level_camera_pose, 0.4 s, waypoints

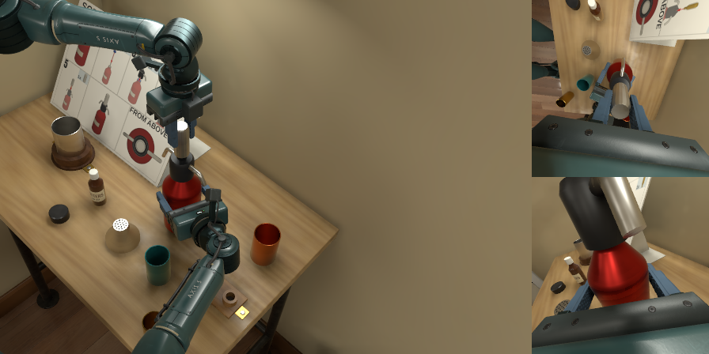R -78 844 659, -48 22 85, 87 0 49, 83. L -77 667 655, 1 100 1, 71 -2 70, 29. Base. Camera 1792, 10 76 65, 99 -13 0
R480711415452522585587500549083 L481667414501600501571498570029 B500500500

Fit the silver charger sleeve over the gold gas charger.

R480711415452522585587501549072 L481669414501600501571498570019
